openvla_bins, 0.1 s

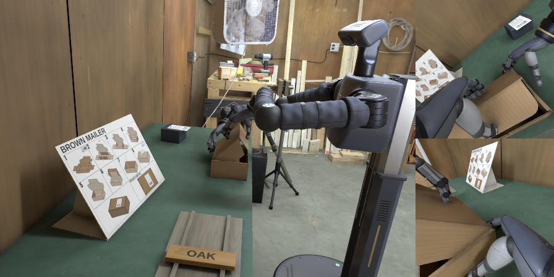R 78 43 1551, 31 88 -36, -87 11 -47, 96, tips 15 -12 123, 21 105 125, 4 107 125, -13 107 122, -28 105 102. L 134 -11 1412, -4 95 31, 99 7 -9, 72, tips 14 -3 124, 21 -89 126, 4 -89 125, -13 -90 122, -28 -91 108. Base. Camera 579, 6 -95 -31

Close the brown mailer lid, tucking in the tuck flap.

128 128 128 128 128 128 255 128 128 128 128 128 128 128 128 128 128 128 128 128 128 128 127 132 130 128 127 132 157 128 128 128 128 128 128 128 128 128 128 128 128 128 128 128 128 128 128
